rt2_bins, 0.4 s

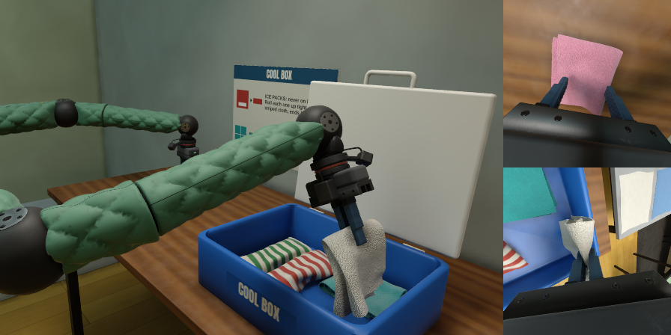R 517 -1075 228, -7 -49 -87, -13 -86 50, 8. L 934 -142 57, 0 0 -100, 22 98 0, 69. Camera -76 -1317 525, 74 61 -27, 64 -77 3

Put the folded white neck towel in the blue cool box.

0 130 112 103 127 129 129 255 128 128 128 128 128 128 95
